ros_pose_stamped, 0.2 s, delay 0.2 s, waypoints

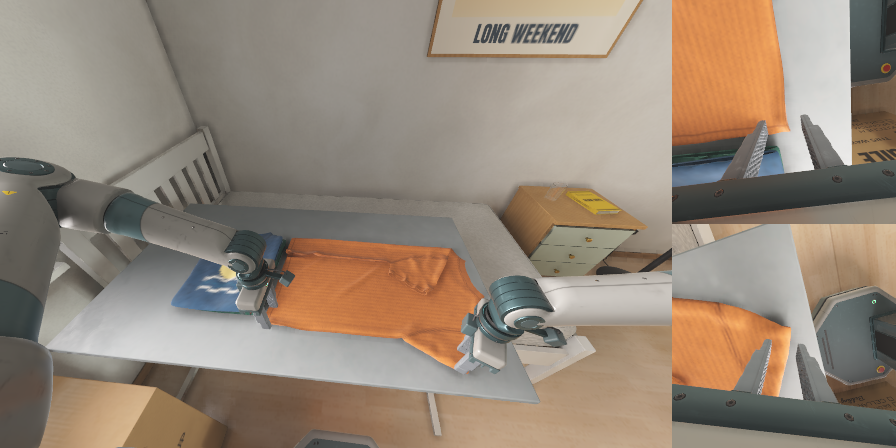R 371 -281 57, 0 0 -100, -91 41 0, 38. L 435 223 61, 0 0 -100, -100 0 0, 51. Base. Camera 139 8 662, 76 7 -65, 9 -100 0
right_pose: {position: {x: 0.3708, y: -0.2810, z: 0.0571}, orientation: {x: -0.541, y: 0.841, z: 0.001, w: 0.000}}
right_gripper: {position: 0.0380}
left_pose: {position: {x: 0.4347, y: 0.2226, z: 0.0615}, orientation: {x: 0.708, y: -0.707, z: 0.002, w: 0.000}}
left_gripper: {position: 0.0511}
base: {forward: 0.0000, left: 0.0000, turn_left: 0.000}

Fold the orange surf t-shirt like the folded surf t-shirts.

right_pose: {position: {x: 0.3671, y: -0.2812, z: 0.0570}, orientation: {x: -0.546, y: 0.838, z: 0.002, w: -0.001}}
right_gripper: {position: 0.0350}
left_pose: {position: {x: 0.4344, y: 0.2228, z: 0.0608}, orientation: {x: 0.708, y: -0.707, z: 0.002, w: 0.000}}
base: {forward: -0.0009, left: 0.0000, turn_left: 0.000}
